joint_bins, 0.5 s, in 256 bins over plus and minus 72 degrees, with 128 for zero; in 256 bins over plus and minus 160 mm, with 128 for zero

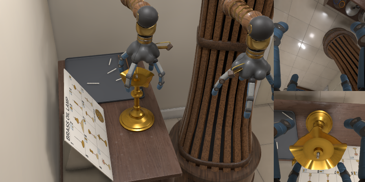R joints -73 -43 65 123 33 -100 45, 430 -425 247, 2 -9 -100, 92 -39 6, 165, tips 0 -92 178, 92 0 179, 0 93 179, -93 0 178. L joints -89 46 92 107 -47 -101 76, 533 -13 289, 0 0 -100, 0 -100 0, 195, tips 0 110 179, 110 0 179, 0 -110 179, -110 0 179. Torso joints 699. Base. Camera 1589 -262 1134, -76 -12 -63, -15 99 0

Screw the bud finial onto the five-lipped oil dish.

128 128 129 129 129 126 128 217 128 128 128 128 128 128 128 128 128 128 128 128 128 128 128 128 128 128 128 255 128 128 128 128 128 128 128 128 128 128 128 128 128 128 128 128
